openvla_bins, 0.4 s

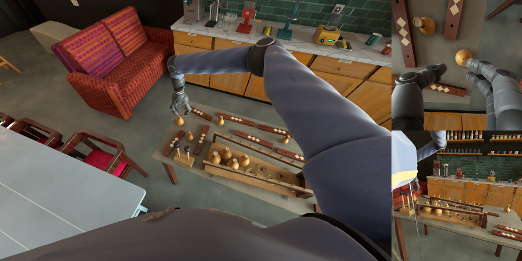R -102 -129 1041, -1 58 81, -93 -30 21, 41, tips 0 -32 177, 15 31 178, -15 31 179. Base. Camera 932, 0 -57 -82

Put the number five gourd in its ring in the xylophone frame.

119 131 148 128 128 128 69 128 128 128 128 128 128 128 128 128 128 128 128
